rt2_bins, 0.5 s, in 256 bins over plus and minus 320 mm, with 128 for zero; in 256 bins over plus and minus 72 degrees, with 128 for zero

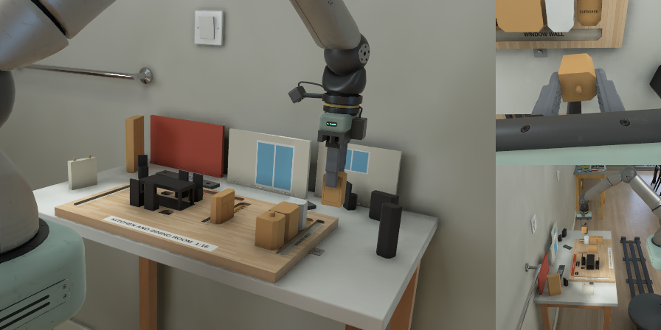R 588 -223 122, 0 0 -100, 100 8 0, 37. Base. Camera -236 -490 360, 85 46 -25, 49 -87 5

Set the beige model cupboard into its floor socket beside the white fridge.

0 131 139 138 128 128 46 194 128 128 128
